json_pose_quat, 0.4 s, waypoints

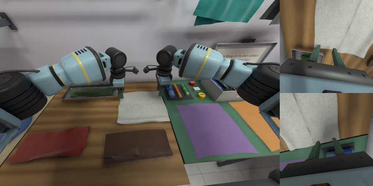R 607 -154 830, -1 0 -100, 100 -2 -1, 40. L 612 62 827, -1 1 -100, -100 1 1, 40. Base. Head -5 45. Camera 226 -7 1210, 70 -6 -71, -9 -100 0
{"right": {"position": [0.607, -0.154, 0.830], "rotation": [0.004, -0.716, -0.698, 0.003], "gripper": 0.040}, "left": {"position": [0.612, 0.062, 0.827], "rotation": [0.000, 0.705, -0.709, -0.007], "gripper": 0.040}, "base": [0.000, 0.000, 0.000], "head": [-0.086, 0.787]}

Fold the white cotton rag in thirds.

{"right": {"position": [0.621, -0.155, 0.819], "rotation": [0.003, -0.716, -0.698, 0.002], "gripper": 0.042}, "left": {"position": [0.623, 0.060, 0.815], "rotation": [-0.003, 0.705, -0.709, -0.004], "gripper": 0.044}}
